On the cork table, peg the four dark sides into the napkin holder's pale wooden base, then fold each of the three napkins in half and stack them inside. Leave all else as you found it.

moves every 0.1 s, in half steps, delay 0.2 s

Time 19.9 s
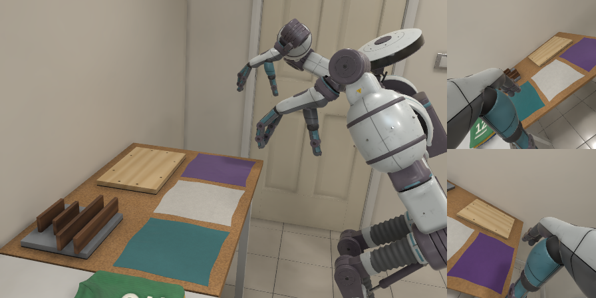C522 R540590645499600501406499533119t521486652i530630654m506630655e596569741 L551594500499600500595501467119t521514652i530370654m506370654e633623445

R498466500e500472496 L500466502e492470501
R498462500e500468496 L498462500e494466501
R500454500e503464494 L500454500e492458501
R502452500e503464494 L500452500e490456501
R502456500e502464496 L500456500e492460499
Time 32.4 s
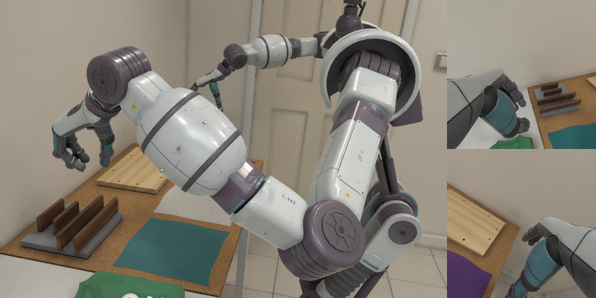C522 R489623683500600500402500522119t521486652i530630654m506630655e620554720 L433594453512593536599492489026t521465653i530419654m506418655e544602401

L437560577e451504532
L439558579498500500500e451502534
L440556581496502502500e449498534
L443550579494502503500e451492532
L449552578494502503500e453492532
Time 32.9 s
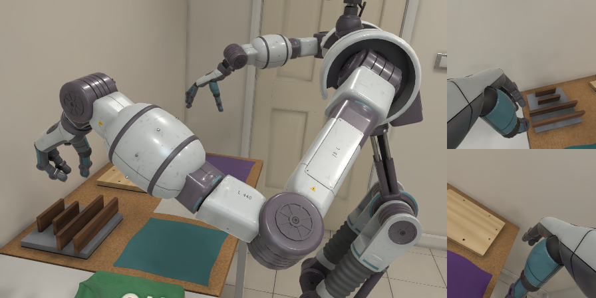C522 R489623683500600500402500522119t521486652i530630654m506630655e621554720 L416609473514593535599490488026t521465653i530419654m506418655e529602410

L451546572494502503500e455488530
L456544568491504505500e455484530
L458542566490504505500e457482530
L460538561490502505500e459480528
L463536557489502507500e461478527
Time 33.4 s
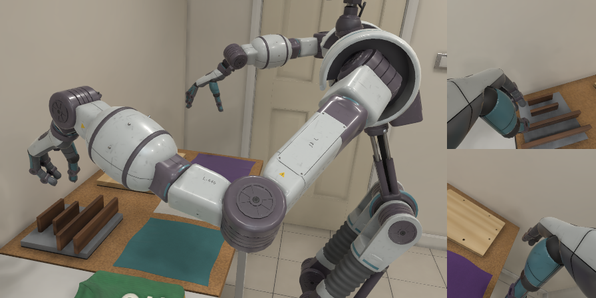C522 R489623683500600500402500522119t521486652i530630654m506630655e621554720 L403622492513595528598490485026t521465653i530419654m506418655e516599419

L465532551489504507500e464478525
L466526543489504507500e466476525
L469524537489504507500e468476523
L471520536489504509500e470474521
L473520528489502507500e474476520
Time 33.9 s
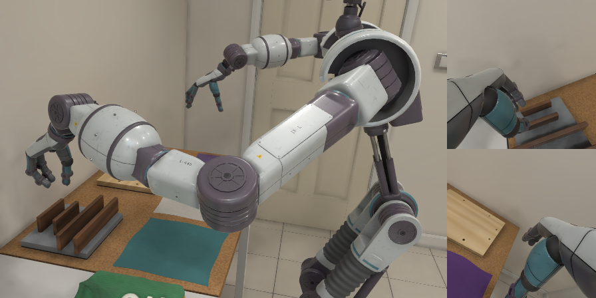C522 R489623683500600500402500522119t521486652i530630654m506630655e621554720 L393631505510598518598493483026t521465653i530419654m506418655e506592426

L476516524489502507500e476476518
L478514520489502507500e478476516
L480512516489504507500e481480514
L481508512491502505500e483480513
L483508509493502505500e487482511
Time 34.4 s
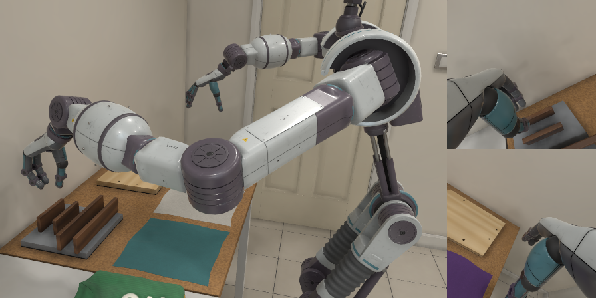C522 R489623683500600500402500522119t521486652i530630654m506630655e621554720 L386636511505600507598497481026t521465653i530419654m506418655e499586431

L485504507493502505500e489484509
L490502505496502504500e491488507
L491504505496502502500e493492505
L494502503e494492503
L496502502498500502500
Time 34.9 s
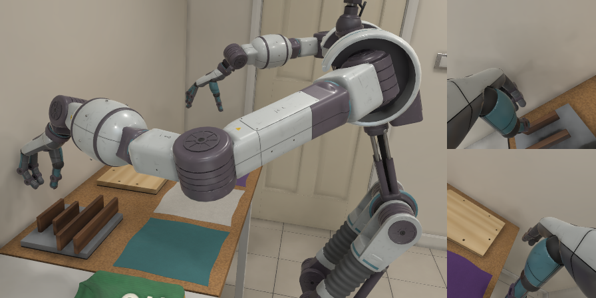C522 R489623683500600500402500522119t521486652i530630654m506630655e621554720 L382637513501600501598499479026t521465653i530419654m506418655e496583434

hold
hold
hold
L500500500
hold
L500512500
